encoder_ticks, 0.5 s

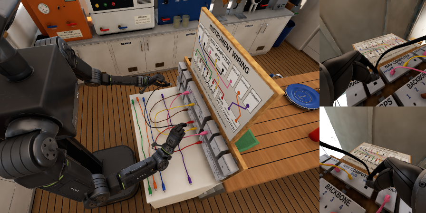R joints 5 13 -19 78 -13 43 27, 543 -74 973, 81 56 -17, 11 14 98, 4, tips 15 27 104, 13 50 106, 6 38 52, -8 36 46, -18 35 43. L joints 5 26 -11 72 -11 55 39, 540 216 973, 80 -57 -17, -11 14 -98, 4, tips 14 -28 105, 13 -52 106, 5 -38 52, -8 -36 47, -18 -35 42. Torso joints 830. Base. Camera 353 -406 1661, 13 56 -82, 97 -24 -1
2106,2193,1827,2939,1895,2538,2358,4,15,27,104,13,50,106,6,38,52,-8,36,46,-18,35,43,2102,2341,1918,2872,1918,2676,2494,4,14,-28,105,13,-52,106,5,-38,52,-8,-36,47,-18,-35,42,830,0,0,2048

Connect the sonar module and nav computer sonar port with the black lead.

2251,2121,1809,2674,1924,2751,2374,0,16,38,101,15,40,103,6,38,52,-8,37,46,-18,34,43,2285,2279,1878,2571,1935,2904,2525,0,15,-52,96,17,-30,97,5,-38,52,-9,-35,47,-18,-34,43,830,0,0,2048
